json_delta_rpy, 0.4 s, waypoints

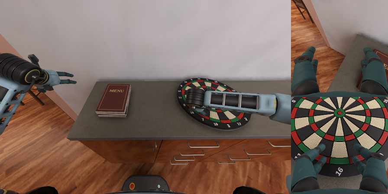R 486 -314 59, 39 -51 -77, -80 -60 0, 67, tips 19 -42 131, 19 41 131, -19 41 131, -19 -43 131. L 510 435 218, 61 35 -71, 50 -87 0, 112, tips 19 66 131, 19 -66 131, -19 -66 131, -19 66 131. Base. Head 0 47. Camera 133 1 522, 68 0 -73, 0 -100 0

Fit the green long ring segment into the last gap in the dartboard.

{"right": {"position": {"x": 12.5, "y": -61.8, "z": 70.3}, "rotation": {"roll": -2.0, "pitch": -1.2, "yaw": 5.7}, "grip": 0.67, "thumb": {"thumb_x": 0.0, "thumb_y": -4.1, "thumb_z": 0.0}, "index": {"index_x": 0.0, "index_y": 4.3, "index_z": 0.0}, "middle": {"middle_x": 0.0, "middle_y": 5.2, "middle_z": 0.0}, "ring": {"ring_x": 0.0, "ring_y": -2.7, "ring_z": 0.1}}, "left": {"position": {"x": -0.3, "y": -0.3, "z": 0.3}}, "base": {"forward": 0.0, "left": 0.3, "turn_left": 0.0}, "head": {"pan": -0.6, "tilt": 0.0}}
